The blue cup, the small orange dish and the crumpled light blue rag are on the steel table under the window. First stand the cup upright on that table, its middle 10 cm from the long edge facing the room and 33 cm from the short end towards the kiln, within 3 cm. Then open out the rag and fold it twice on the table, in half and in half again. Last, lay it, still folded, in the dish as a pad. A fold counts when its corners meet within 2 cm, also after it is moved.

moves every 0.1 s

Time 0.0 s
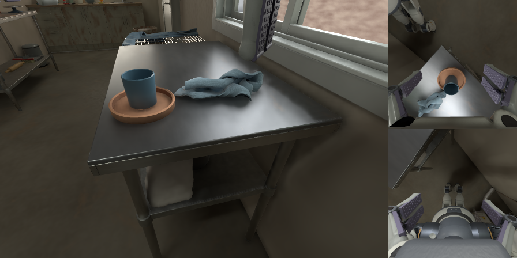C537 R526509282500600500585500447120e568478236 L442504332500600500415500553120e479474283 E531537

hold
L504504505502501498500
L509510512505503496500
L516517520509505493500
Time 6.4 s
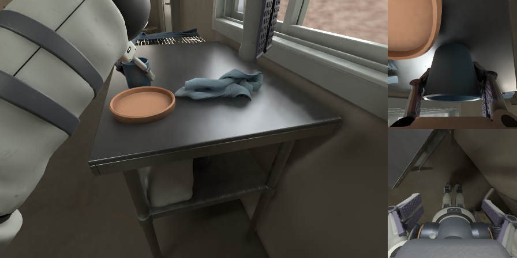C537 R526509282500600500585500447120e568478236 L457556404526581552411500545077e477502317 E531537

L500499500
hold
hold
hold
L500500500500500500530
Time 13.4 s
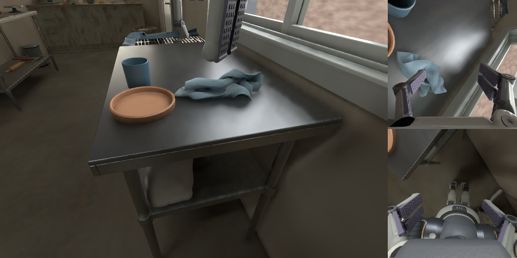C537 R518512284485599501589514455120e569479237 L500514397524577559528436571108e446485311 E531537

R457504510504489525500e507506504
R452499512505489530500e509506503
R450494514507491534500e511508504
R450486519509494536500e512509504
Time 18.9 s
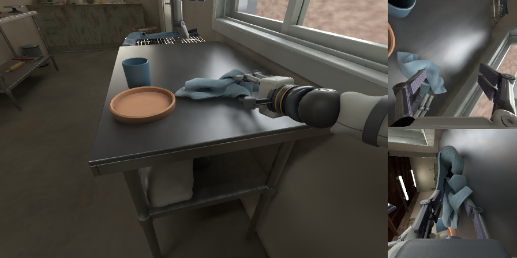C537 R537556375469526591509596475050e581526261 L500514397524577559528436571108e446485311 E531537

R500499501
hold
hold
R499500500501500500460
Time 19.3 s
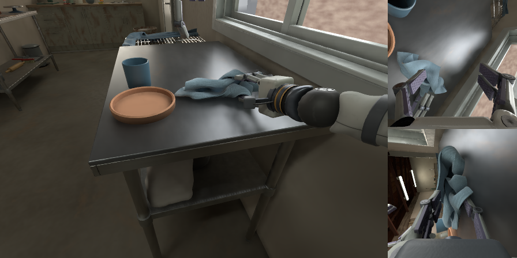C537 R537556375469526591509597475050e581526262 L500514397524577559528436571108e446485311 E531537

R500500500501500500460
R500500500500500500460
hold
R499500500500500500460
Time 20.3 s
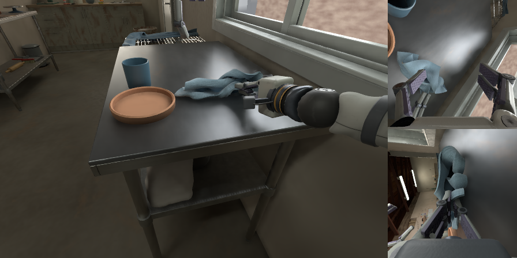C537 R537556375469526592509597476003e581527262 L500514397524577559528436571108e446485311 E531537

R501487499 L496502490500496493460e479497494
R501481499501502501500 L494503484500494488460e463506498
R502479499501502500500 L494504481500492485500e454517504
R504474499502503501500 L494503479499491483500e453525506
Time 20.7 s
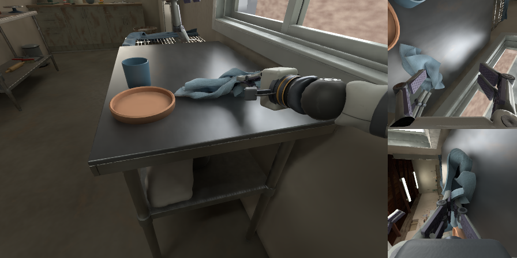C537 R538549375471525592507597477003e581522261 L498515392530572562513433573103e433487310 E531537

R505466499502503501500 L494502478499491483460e458526504
R506463498502504501500 L494504478499492483474e464525502
R507458499503504500500 L495503478499492483500e468524500
R507456499503505500500 L496503478498492483500e472523499
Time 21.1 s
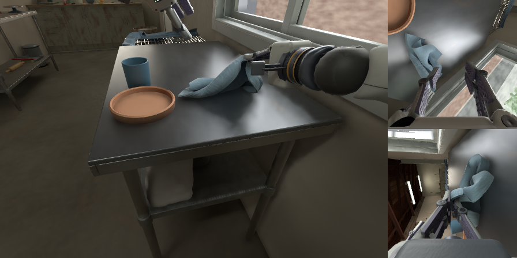C537 R540534374475521595505598480003e580511258 L495516382539564566487433573056e417497311 E531537

R507456499503505501500 L497505479497492483500e476523499
R507454498504504501500 L498504479496493482500e479522499
R507454498504504501500 L499504479496494482500e481523499
R507454498504504501500 L500504479495494483500e483523499
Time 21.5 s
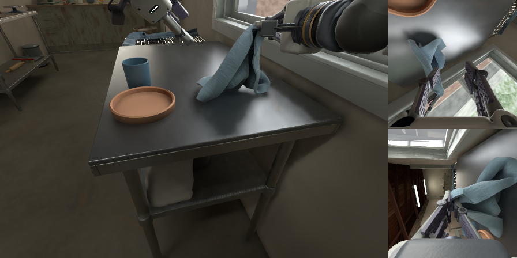C537 R543515373481516597503599484003e576500254 L494517373547556568463442573056e408507310 E531537

R505455499504504501500 L501505480495494483500e486522499
R504454498505503501500 L502504481495494483500e488520499
R503453498505502501500 L503503481494495483500e488519498
R502453498506502501500 L503503481494496483500e490518498
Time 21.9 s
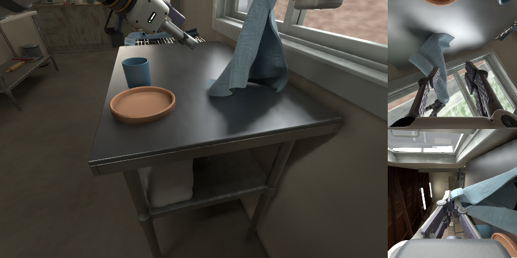C537 R545496372485510598501599490003e569489250 L495519365554548569444459572056e402515310 E531537

R502455499506502501500 L504504480494496482500e491519498
R502454499506502501500 L504503480495495482500e491517497
R502455498505501501500 L504504480494495483500e493514497
R501455498505501501500 L503503481494495483500
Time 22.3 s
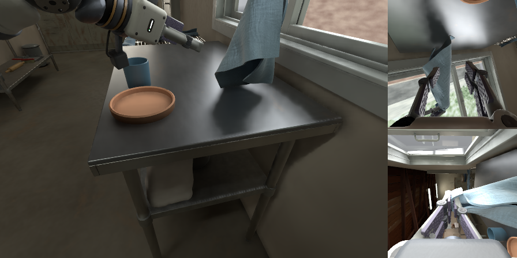C537 R546478372486503599500600497003e556482247 L496520357560539570432480570056e399522309 E531537

R501458498505501500500 L503503482495496484500
R501467499505502500500 L503502486496497487500
R501475500 L503502490497498490500
R500487500502501501500 L502501494
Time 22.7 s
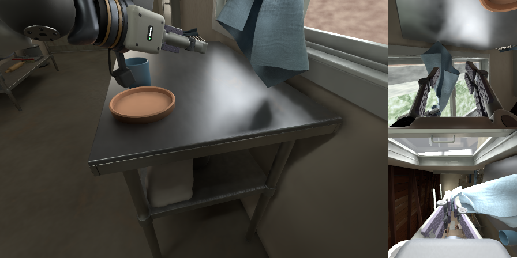C537 R546464371488497599499600503003e546481248 L497521351563532571426498567056e397525307 E531537

L501501498499500498500
R501500501501500500500
hold
L500500500
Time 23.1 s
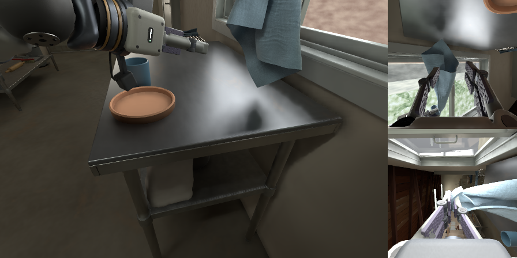C537 R546463371488497599499600503003e546482248 L497521350564531570426500567056e397525307 E531537

hold
hold
hold
hold
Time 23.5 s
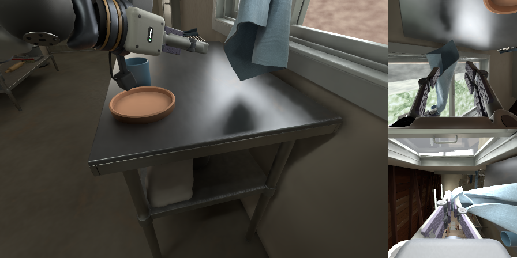C537 R546463371488497599499600503003e546482248 L497521350564531570426500567056e397525307 E531537

hold
hold
hold
hold
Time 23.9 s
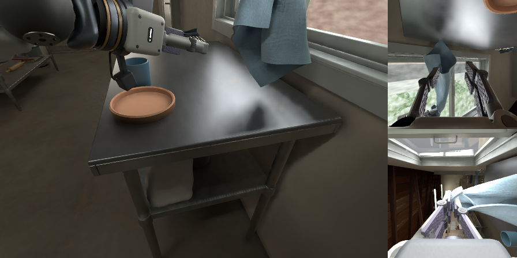C537 R546463371488497599499600503003e546482248 L497521350564531570426500567056e397525307 E531537

hold
hold
hold
hold
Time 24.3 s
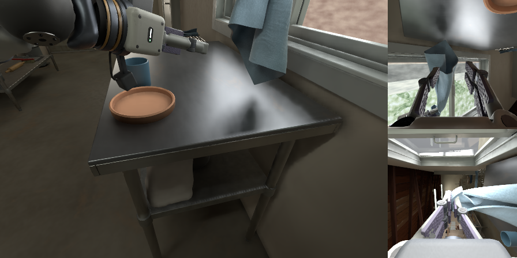C537 R546463371488497599499600503003e546482248 L497521350564531570426500567056e397525307 E531537

hold
hold
R500499500
hold
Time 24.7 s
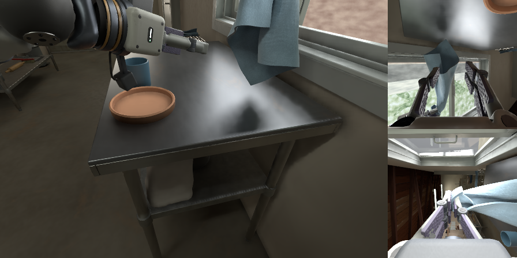C537 R546463371488497599499600503003e546482248 L497521350564531570426500567056e397525307 E531537

hold
hold
hold
hold
